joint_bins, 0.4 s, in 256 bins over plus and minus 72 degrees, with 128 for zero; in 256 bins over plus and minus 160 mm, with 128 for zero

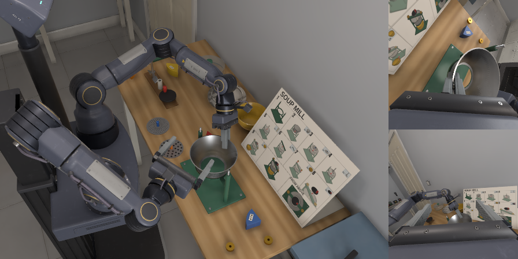R joints 36 -20 -18 127 66 86 68, 316 -276 425, 72 69 -7, 67 -72 -20, 110. L joints 15 73 65 80 127 -63 3, 504 -77 153, -12 -54 -83, -73 -52 44, 4. Torso joints 539. Base. Camera 152 -863 1225, 19 63 -76, 96 -28 0

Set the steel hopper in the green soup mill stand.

128 128 128 128 128 128 128 255 128 128 128 128 128 128 128 88 128 128 128 128
